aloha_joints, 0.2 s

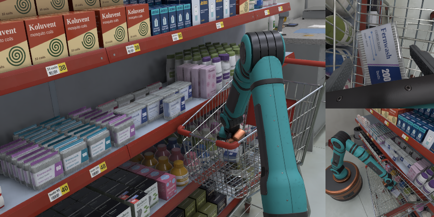R joints 5 24 112 -23 17 -134, 856 -92 597, 45 -15 -88, -49 -87 -10, 108. Camera -689 404 1379, 94 -10 -33, -13 -99 -7
[0.085, 0.421, 1.962, -0.398, 0.291, -2.331, 0.98]

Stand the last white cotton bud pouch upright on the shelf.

[0.088, 0.453, 1.958, -0.430, 0.268, -2.301, 0.98]
